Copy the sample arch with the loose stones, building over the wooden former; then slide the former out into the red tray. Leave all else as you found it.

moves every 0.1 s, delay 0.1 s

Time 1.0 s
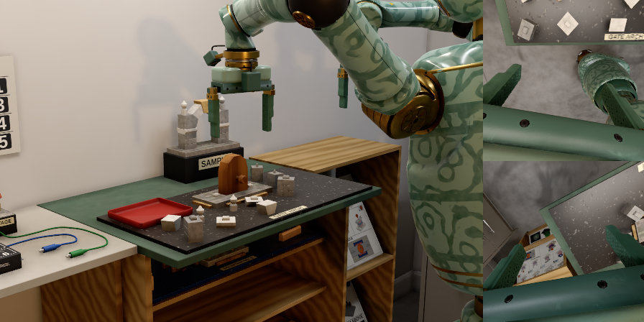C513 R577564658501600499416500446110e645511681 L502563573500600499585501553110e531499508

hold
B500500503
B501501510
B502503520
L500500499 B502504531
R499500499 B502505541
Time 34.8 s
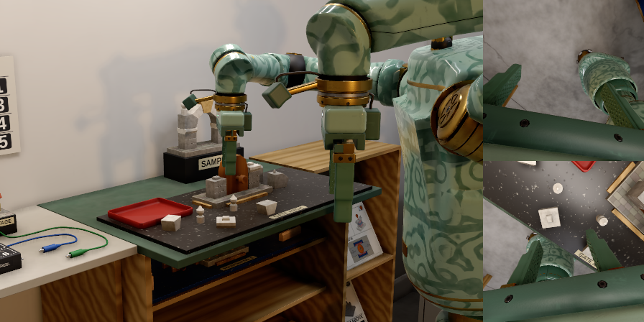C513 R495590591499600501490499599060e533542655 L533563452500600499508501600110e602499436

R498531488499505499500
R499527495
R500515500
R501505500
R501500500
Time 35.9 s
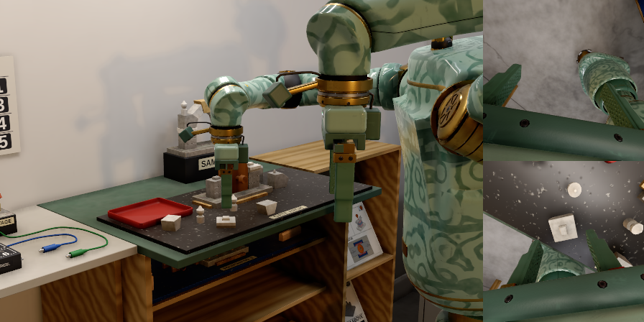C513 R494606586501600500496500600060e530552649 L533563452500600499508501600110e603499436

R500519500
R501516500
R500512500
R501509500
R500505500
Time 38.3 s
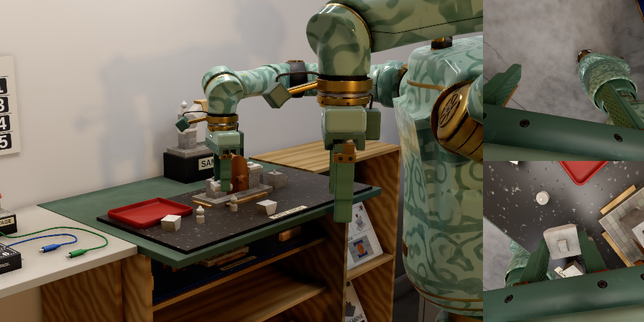C513 R492601601500600500469500595040e535546659 L533563452500600499508501600110e603499436

R492489543500478500500
R493492538500480500500
R494496532500483500500
R495500527501486500500
R497505519501490500500
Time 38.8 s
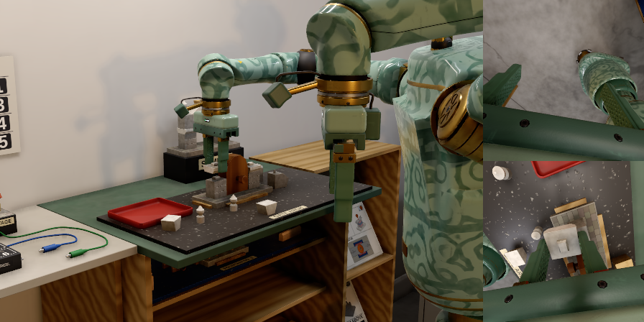C513 R487596624500600499433501575040e543541670 L533563452500600499508501600110e603499436

R498509512500493500500
R499507506
hold
hold
hold
hold
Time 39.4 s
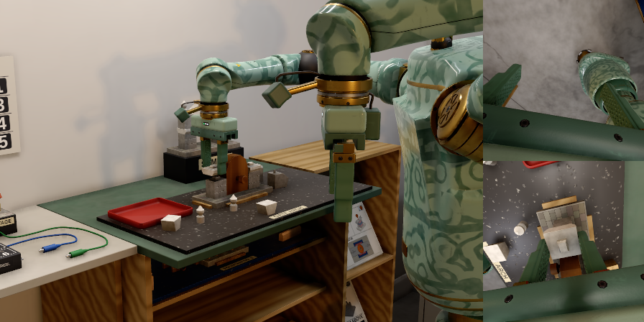C513 R486599629500600500427501569040e544541672 L533563452500600499508501600110e603499436

hold
R501499499
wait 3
R501500501
R502500502
R503501504
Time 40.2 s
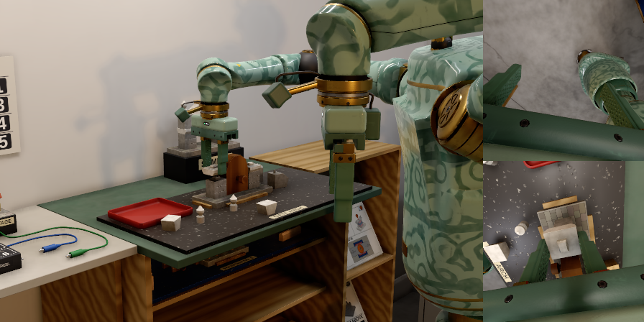C513 R487599628500600500427501569040e545541672 L533563452500600499508501600110e603499436

R503502504
R503503503
R502504502
R501505501
R500505501
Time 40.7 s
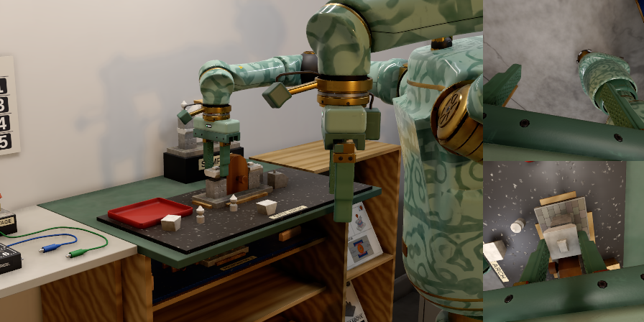C513 R488600630500600500427501569040e546542673 L533563452500600499508501600110e603499436

R500504500
R501504500
hold
hold
hold
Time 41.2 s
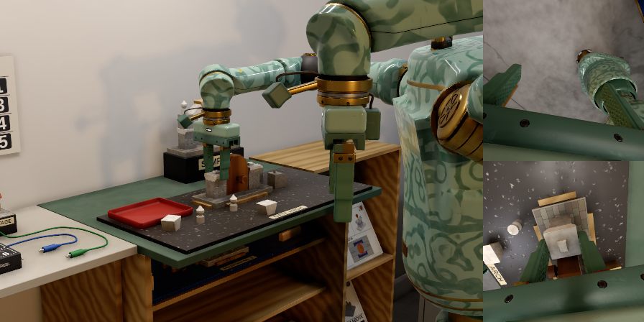C513 R488603630500600500427501569040e546543673 L533563452500600499508501600110e603499436

R500500500500500500517
hold
hold
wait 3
R501485500
R502470501
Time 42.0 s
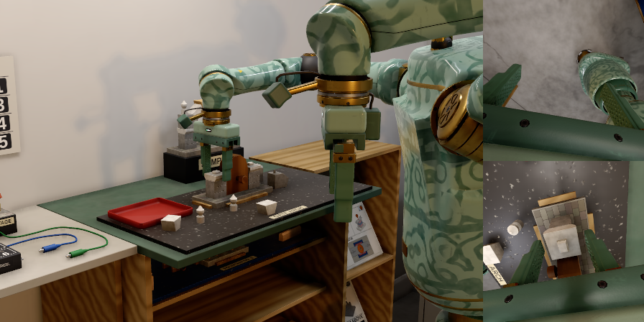C513 R488603630501600500427501569057e546543673 L533563452500600499508501600110e603499436

R509458507500501500500
R519457515500502500500
R532471528500504500500
R542490537500505500500
R547503542500506499500
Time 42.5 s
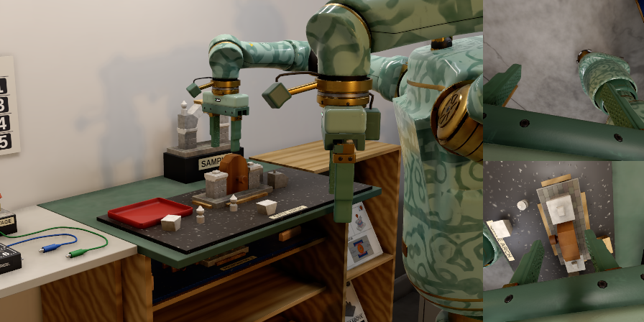C513 R495585636500600500429500571057e553535679 L533563452500600499508501600110e603499436

R547508542501506499500
R545510539501505499500
R541512535500505499500
R534517530500504499500
R526522523500503499500
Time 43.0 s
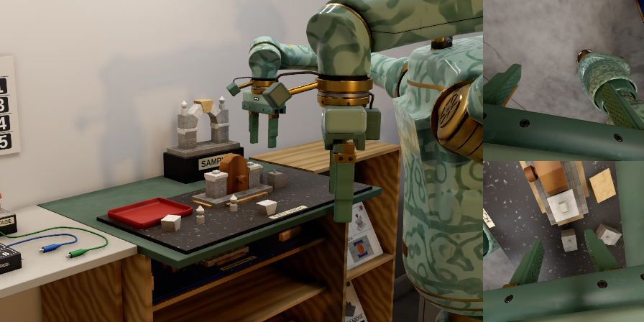C513 R518589656500600500436500577057e580540693 L533563452500600499508500600110e603499436

R516524514
R509523507501501500500
R504515503
hold
hold
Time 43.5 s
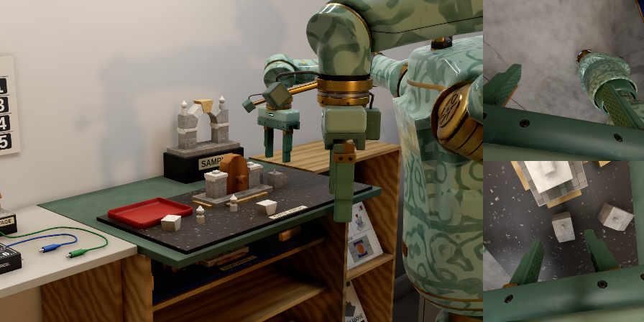C513 R526599663500600500439500579057e590544696 L533563452500600499508501600110e603499436

hold
R500508500500500500494
R500517501
R501522501
R501521500500501500500
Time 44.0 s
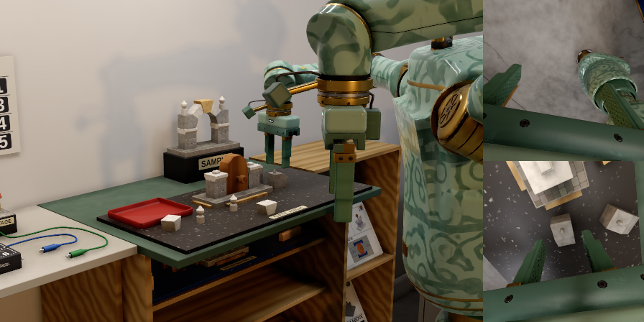C513 R526603663500600500439500579051e590545696 L533563452500600499508501600110e603499436

R501518500
R500515500
R500512500
R500509500
R500505500
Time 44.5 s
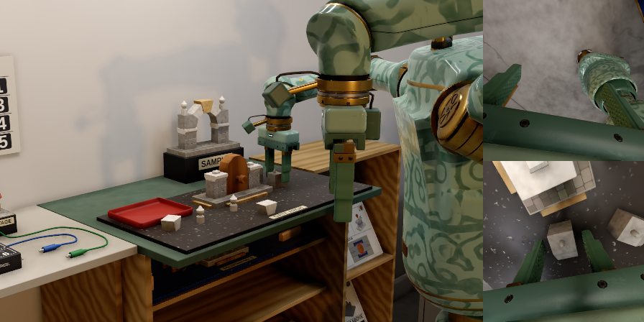C513 R526613663500600500439500580051e589547696 L533563452500600499508501600110e603499436

hold
hold
hold
R500499500500500500471
hold
hold
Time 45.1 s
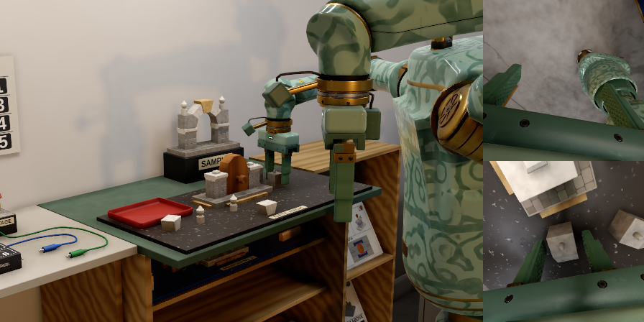C513 R526614663500600500440500580037e589547696 L533563452500600499508501600110e603499436

R501500500
hold
R501500500500500500492
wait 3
R500487500
R500474500500501500500
R499462499500507500500
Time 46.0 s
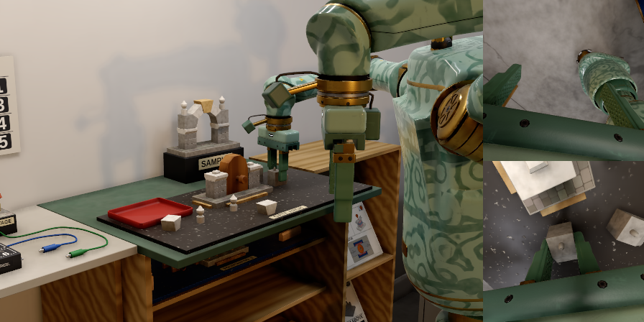C513 R526612663500600500439500580030e589547696 L533563452500600499508501600110e602499436

R498459497500515500500
R495465496500524500500
R494475496500530500500
R493484496499534500500
R493488495499535500500
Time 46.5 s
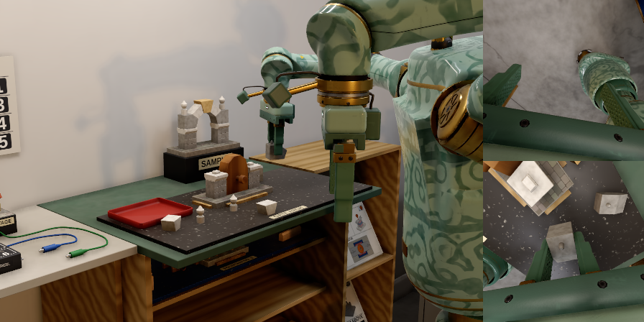C513 R524594662500600500473500596030e588544695 L533563452500600499508501600110e603499436

R494491495500534500500e490495498
R494493495500533500500e492495498
R494494496500534500500
R494495496500534500500
R493496495500534501500
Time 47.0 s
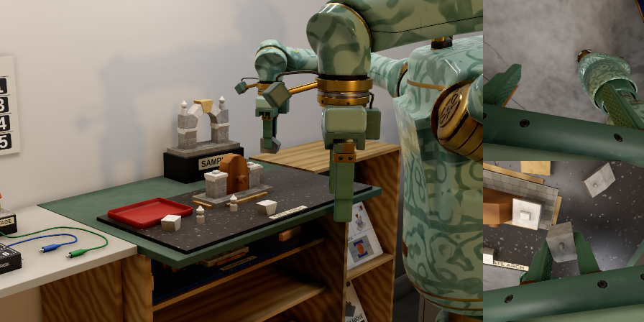C513 R520590660501600500529500596030e583542694 L533563452500600499508501600110e603499436

R493497495500534501500
R494497495500534500500
R494497496500534500500
R494498496500534500500
R494499495500535500500
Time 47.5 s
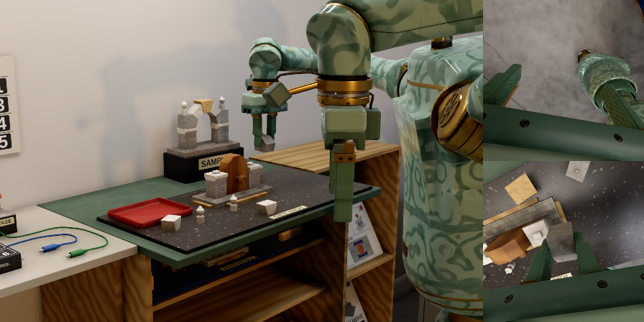C513 R516589657500600501583499556030e579542693 L533563452500600499508501600110e603499436

R493498495499535500500
R493499495499534501500
R494499496500534501500e494499498
R494499496500534500500
R494499495500533500500
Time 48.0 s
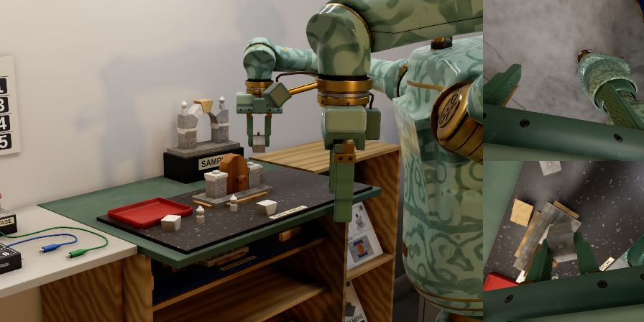C513 R513589655500600501600500496030e574543692 L533563452500600499508501600110e603499436

R494501495500532500500
R495502496500529500500
R496502497500525500500
R496502498500522500500
R497503498500519500500
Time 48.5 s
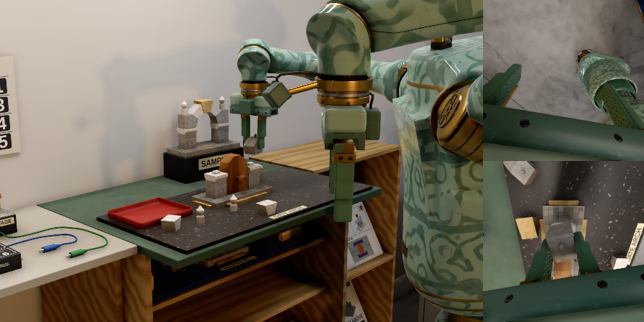C513 R510589653501600501587500450030e570544690 L533563452500600499508501600110e603499437

R498505498500514500500
R499507498500510501500
R499505499
R500501500500502500500
hold
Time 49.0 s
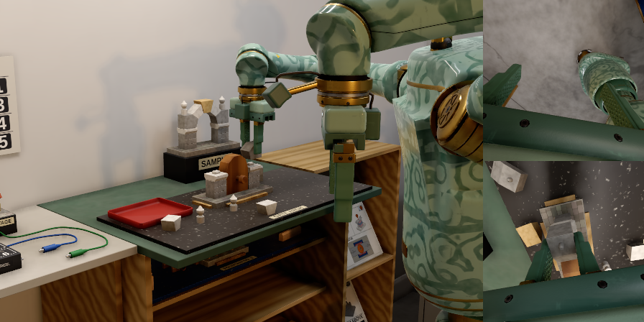C513 R509592652501600501573500431030e569546690 L533563452500600499508501600110e603499437

hold
hold
R499501499
R498502497
R498503496
R499503497499501500500
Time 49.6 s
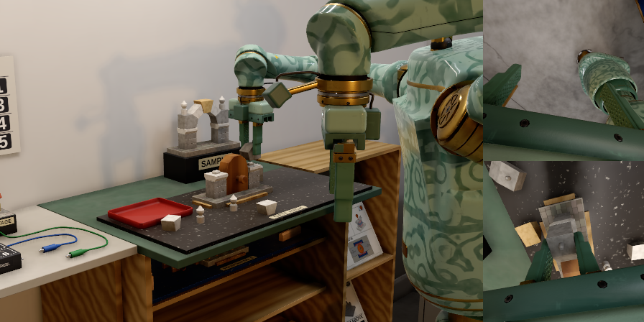C513 R508593651501600501572500431030e568547689 L533563452500600499508501600110e603499437

R499503498
R500504499
R500504500
R501504500
R501504500
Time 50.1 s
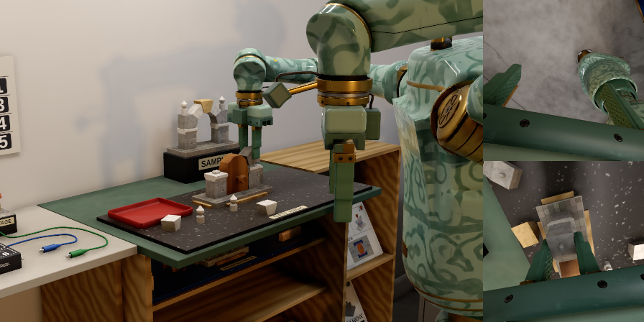C513 R508595651501600500572499430030e568548689 L533563452500600499508501600110e603499437

R500503500
R500501500
hold
R501500500
hold
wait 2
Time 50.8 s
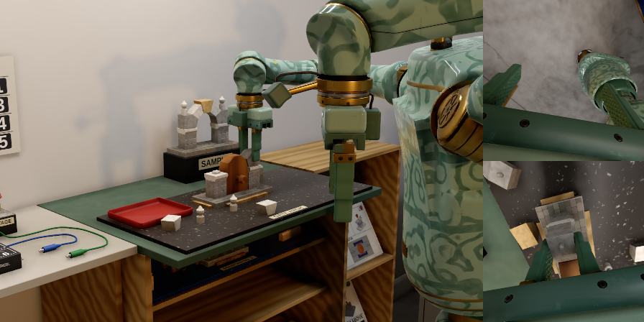C513 R508596651501600500572499430030e568548689 L533563452500600499508501600110e603499437

R501499500500500500521
hold
hold
R500500500
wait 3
R501486500
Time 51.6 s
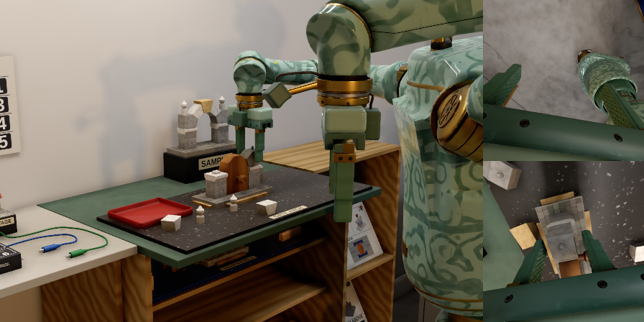C513 R508596651501600500572499430051e568548689 L533563452500600499508501600110e603499437

R501472502500499500500
R502464510500492500500
R504468519500484499500
R506489531500476500500
R507512538501470500500
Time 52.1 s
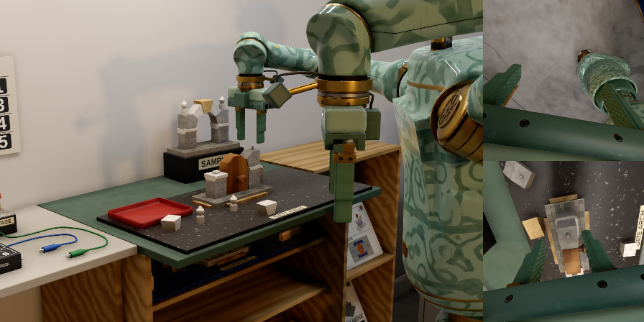C513 R508584655501600500579499439051e569543690 L533563452500600499508501600110e603499437

R507525540501469500500
R506526537500471500500
R506524532500474501500
R506521527501478501500
R505517522501482500500
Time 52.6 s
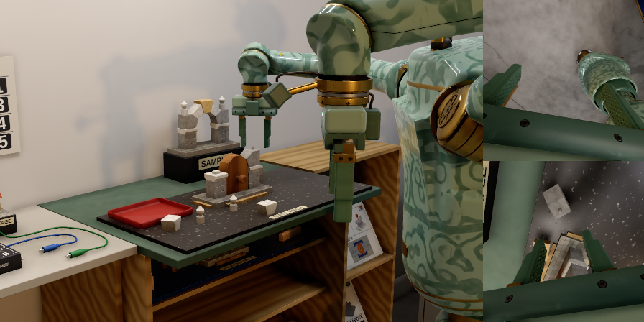C513 R512594673501600500599499486051e580545694 L533563452500600499508501600110e603499436

R503513518500486500500
R502508511500492500500
hold
hold
hold
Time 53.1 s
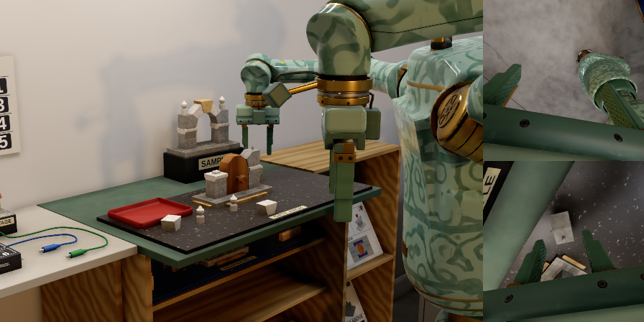C513 R513600681501600500600499507051e584546694 L533563452500600499508501600110e603499437

R500508500
R500517500
R500522500
R499521500500500501500
R500518499
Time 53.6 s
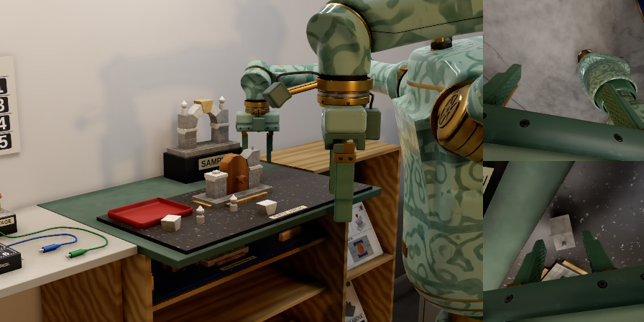C513 R513605681501600500600499507051e583548694 L533563452500600499508501600110e603499437

R501515499
R501511500
R500509500e500497500
Re500496500
R500501500
